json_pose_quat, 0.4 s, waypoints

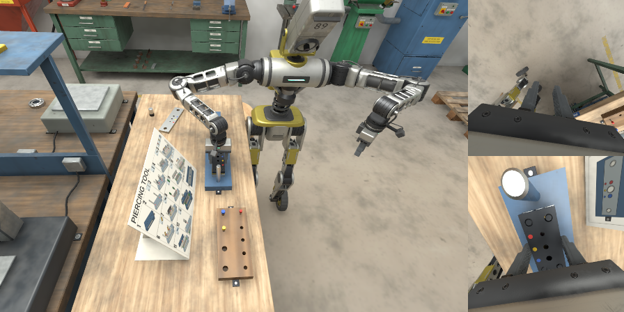R 314 -341 70, 0 0 -100, 1 -100 0, 58. L 420 218 244, 0 1 -100, 70 -71 0, 29. Base. Camera 1083 -356 921, -68 8 -73, 5 100 5
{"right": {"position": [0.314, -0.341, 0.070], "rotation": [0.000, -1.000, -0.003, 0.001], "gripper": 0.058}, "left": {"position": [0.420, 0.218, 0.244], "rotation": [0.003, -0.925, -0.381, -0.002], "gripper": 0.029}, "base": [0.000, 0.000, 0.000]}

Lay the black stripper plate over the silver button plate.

{"right": {"rotation": [0.002, -1.000, 0.000, -0.002], "gripper": 0.069}, "left": {"position": [0.419, 0.220, 0.244]}}
